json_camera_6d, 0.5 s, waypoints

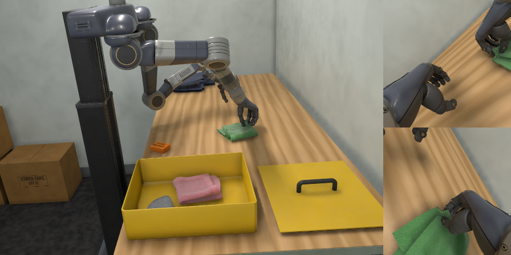R 244 -16 1616, -3 95 31, 86 -14 50, 3, tips 16 41 122, 21 59 125, 3 59 125, -13 55 122, -28 57 109. L 204 -143 1770, 25 91 33, -95 16 26, 46, tips 15 -17 124, 21 -77 125, 4 -77 126, -13 -78 121, -28 -80 110. Base. Camera 639, -8 -92 -38
{"right": {"position": [0.244, -0.016, 1.616], "rotation": [-0.517, -0.284, 0.807, 0.855, -0.139, 0.499], "gripper": 0.003, "thumb": [0.016, 0.041, 0.122], "index": [0.021, 0.059, 0.125], "middle": [0.003, 0.059, 0.125], "ring": [-0.013, 0.055, 0.122], "little": [-0.028, 0.057, 0.109]}, "left": {"position": [0.204, -0.143, 1.770], "rotation": [-0.186, 0.381, -0.906, -0.951, 0.163, 0.263], "gripper": 0.046, "thumb": [0.015, -0.017, 0.124], "index": [0.021, -0.077, 0.125], "middle": [0.004, -0.077, 0.126], "ring": [-0.013, -0.078, 0.121], "little": [-0.028, -0.080, 0.110]}, "base": [0.000, 0.000, 0.000]}

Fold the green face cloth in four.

{"right": {"position": [0.244, -0.028, 1.607], "rotation": [-0.552, -0.273, 0.788, 0.834, -0.184, 0.520], "gripper": 0.000, "thumb": [0.017, 0.054, 0.117], "index": [0.020, 0.048, 0.121], "middle": [0.004, 0.054, 0.123], "ring": [-0.013, 0.054, 0.122], "little": [-0.028, 0.056, 0.109]}, "left": {"position": [0.204, -0.143, 1.770], "rotation": [-0.186, 0.381, -0.906, -0.951, 0.163, 0.263], "gripper": 0.046, "thumb": [0.015, -0.016, 0.124], "index": [0.021, -0.077, 0.125], "middle": [0.004, -0.077, 0.125], "ring": [-0.013, -0.078, 0.121], "little": [-0.028, -0.080, 0.110]}, "base": [0.000, 0.000, 0.000]}
